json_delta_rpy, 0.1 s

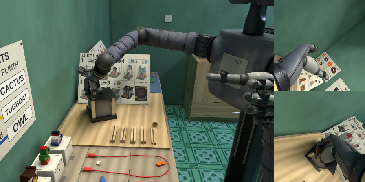R 595 -361 151, 1 1 -100, 29 -96 -1, 16, tips 16 32 124, 23 61 124, 6 65 125, -10 43 56, -22 42 51. L 517 364 481, 95 -28 14, -25 -95 -21, 96, tips 15 12 123, 21 -106 124, 4 -106 125, -13 -107 122, -28 -104 102. Base. Camera 792 610 608, -37 -84 -40, -92 40 3

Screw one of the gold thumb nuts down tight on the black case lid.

{"right": {"position": {"x": -0.3, "y": 0.2, "z": 0.9}, "rotation": {"roll": -0.1, "pitch": 0.1, "yaw": -9.5}, "grip": 0.02}}
